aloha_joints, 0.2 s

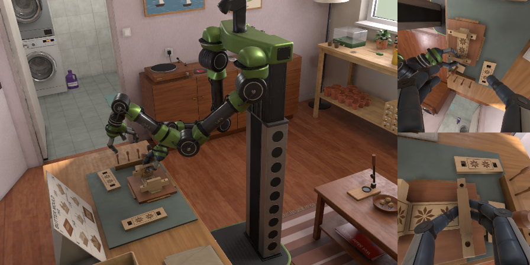R joints -16 -10 119 21 -72 83, 519 -101 933, 65 -16 -74, 7 -96 27, 11, tips 0 -14 144, 12 15 146, -12 15 146. L joints -16 43 92 2 -110 -148, 619 15 1154, -28 -30 -91, 94 12 -33, 86, tips 0 52 146, 12 -51 147, -12 -51 147. Torso joints 679. Base. Camera 746 1570 1996, -26 -84 -47, -94 32 -5
[-0.271, 0.742, 1.605, 0.040, -1.916, -2.585, 0.69, 0.000, 0.052, 0.146, 0.012, -0.051, 0.147, -0.012, -0.051, 0.147, -0.287, -0.176, 2.070, 0.375, -1.250, 1.443, 0.09, 0.000, -0.014, 0.144, 0.012, 0.015, 0.146, -0.012, 0.015, 0.146, 0.679, 0.000, 0.000, 0.000]

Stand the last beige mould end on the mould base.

[-0.271, 0.742, 1.605, 0.040, -1.916, -2.585, 0.68, 0.000, 0.052, 0.145, 0.012, -0.051, 0.147, -0.012, -0.051, 0.147, -0.310, -0.184, 2.054, 0.334, -1.214, 1.460, 0.00, 0.000, 0.012, 0.131, 0.012, -0.008, 0.135, -0.012, -0.007, 0.136, 0.679, 0.000, 0.000, 0.000]
